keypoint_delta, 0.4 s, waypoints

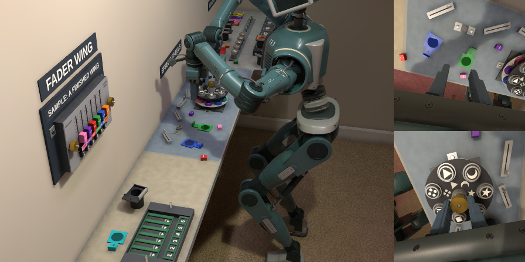R 58 921 1875, 0 100 -1, -97 0 23, 29. L -10 860 1651, -1 100 0, 18 0 98, 36. Base. Camera 1885, 0 53 85, 100 0 0

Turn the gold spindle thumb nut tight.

R499500500514500500484499506 L500500500 B500500500
